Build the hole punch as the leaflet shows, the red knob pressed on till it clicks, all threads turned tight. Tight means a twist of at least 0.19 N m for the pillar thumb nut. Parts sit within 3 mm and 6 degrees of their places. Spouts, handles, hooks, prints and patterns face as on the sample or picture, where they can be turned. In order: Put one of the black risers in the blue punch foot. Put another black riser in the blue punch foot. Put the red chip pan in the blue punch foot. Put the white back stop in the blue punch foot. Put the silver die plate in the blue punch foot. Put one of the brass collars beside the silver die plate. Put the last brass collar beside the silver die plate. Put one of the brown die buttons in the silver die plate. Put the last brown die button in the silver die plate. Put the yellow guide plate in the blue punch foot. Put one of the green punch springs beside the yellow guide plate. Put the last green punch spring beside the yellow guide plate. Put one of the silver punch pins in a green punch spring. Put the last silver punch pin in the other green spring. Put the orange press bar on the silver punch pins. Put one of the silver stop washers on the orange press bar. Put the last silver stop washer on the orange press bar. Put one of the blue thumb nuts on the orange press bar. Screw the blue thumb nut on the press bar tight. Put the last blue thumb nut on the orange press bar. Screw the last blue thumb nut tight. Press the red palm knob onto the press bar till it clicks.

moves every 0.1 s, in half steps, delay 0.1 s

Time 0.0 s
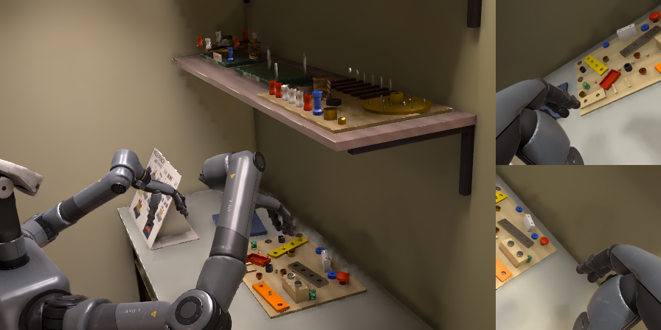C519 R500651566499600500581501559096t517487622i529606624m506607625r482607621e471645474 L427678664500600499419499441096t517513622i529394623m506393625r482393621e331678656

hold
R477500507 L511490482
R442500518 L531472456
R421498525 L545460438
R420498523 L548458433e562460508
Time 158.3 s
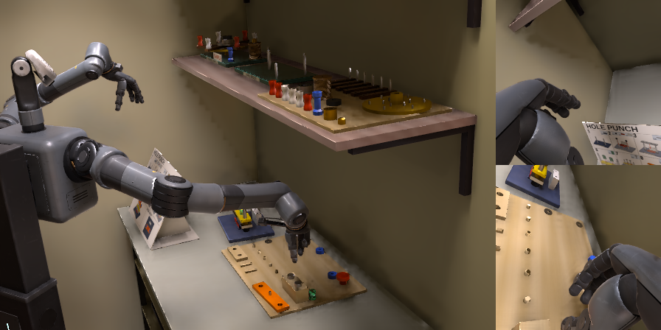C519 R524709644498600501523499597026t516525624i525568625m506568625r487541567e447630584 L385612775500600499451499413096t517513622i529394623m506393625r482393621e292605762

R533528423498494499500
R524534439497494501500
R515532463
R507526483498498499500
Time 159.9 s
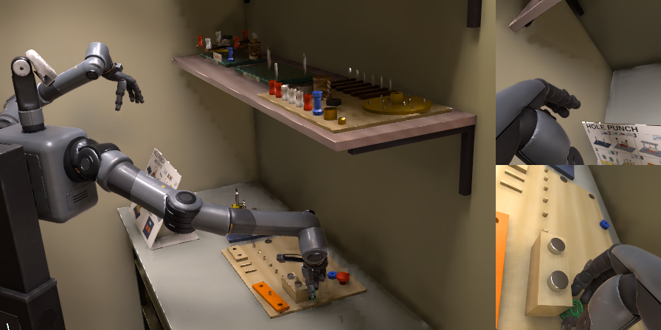C519 R532726625498600500517500599026t516525624i525568625m506568625r487541567e451645596 L385612775500600499451499413096t517513622i529394623m506393625r482393621e292605762

R500502500
hold
hold
Rt500504500i500495500m500497500
Rt500506500i499493500m500495500
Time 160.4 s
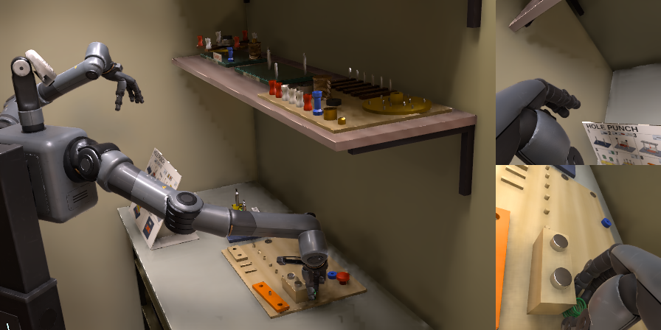C519 R532727625498600500517500599026t516525624i525568625m506568625r487541567e451646597 L385612775500600499451499413096t517513622i529394623m506393625r482393621e292605762

Rm500495500
Rt500505500i499493500m500495500
Rt500505500i499493500m500495500
Rt500500499i500498500m500494500
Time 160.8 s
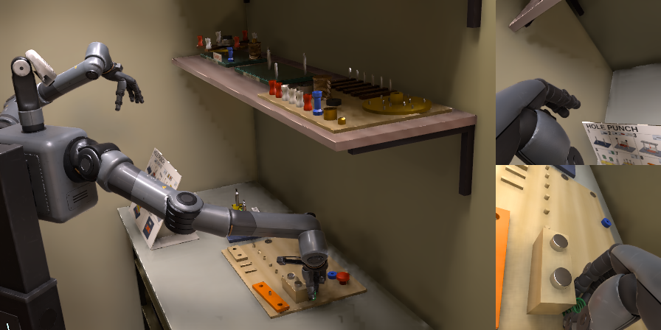C519 R532727625498600500517500599015t516531624i525562625m506563625r487541567e451646597 L385612775500600499451499413096t517513622i529394623m506393625r482393621e292605762

Rt501505498i500497498m500499499
R500500500t502510497i500496498m500498498r500500498
R500498500m500499498r500500497
R500492500t501507499
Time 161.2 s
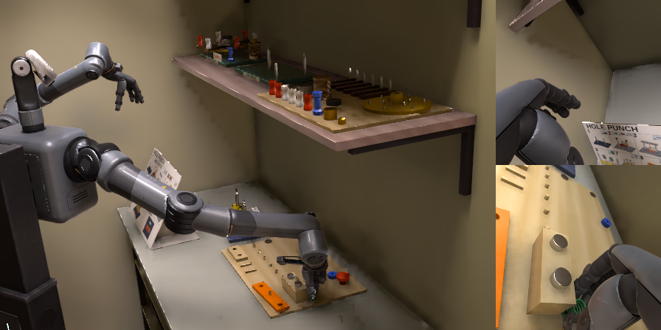C519 R532727625498600500517500599013t517531624i525560625m506562625r487541566e451646597 L385612775500600499451499413096t517513622i529394623m506393625r482393621e292605762

R498486499r500500497
R498484499r500500497
R498486499
R500492500t501507498r500500497
